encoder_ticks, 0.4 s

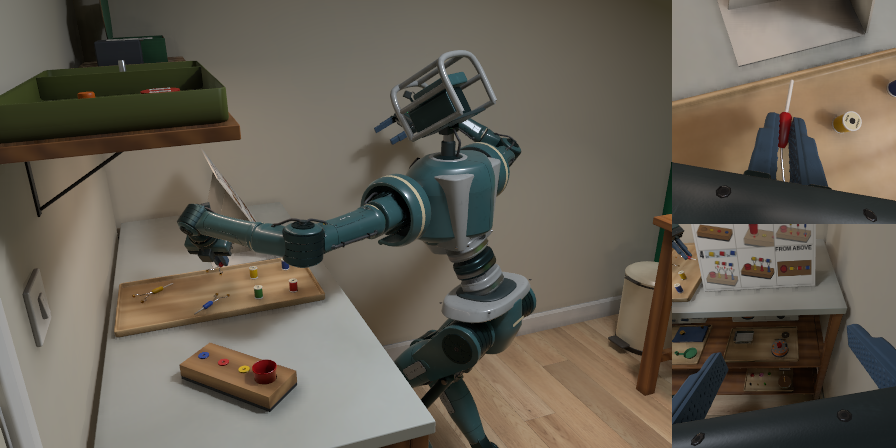R joints 65 79 -33 106 -51 66 -42, 447 -269 1108, 43 80 -42, 90 -41 16, 110. L joints 50 96 -49 85 -51 78 -72, 405 500 917, 32 -52 -79, -85 -52 -1, 11. Torso joints 274. Base. Camera -760 1295 1536, 64 -68 -36, -74 -67 -4
2789,2944,1669,3259,1472,2798,1570,110,2616,3141,1495,3014,1472,2936,1232,11,274,0,0,2048

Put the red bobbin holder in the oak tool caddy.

2789,2945,1669,3260,1474,2797,1569,110,2636,3199,1532,3071,1478,2983,1281,0,274,0,0,2048
